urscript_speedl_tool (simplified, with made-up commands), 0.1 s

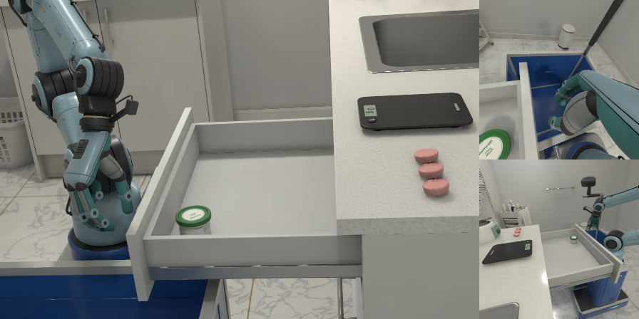R -297 647 1149, 34 94 -3, -66 21 -72, 34, tips 18 30 148, 28 82 149, 8 82 150, -12 48 78, -26 46 70. Camera 724, -4 43 90, 100 9 0

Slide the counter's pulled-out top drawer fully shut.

speedl(in_tool([-0.033, 0.024, 0.125, 0.00, 0.00, 0.00]), a=5)
rq_move(179)
set_thumb([0.000, 0.000, 0.000])
set_index([0.000, 0.000, 0.000])
set_middle([0.000, 0.000, 0.000])
set_ring([0.000, 0.000, 0.000])
set_little([0.000, 0.000, 0.000])
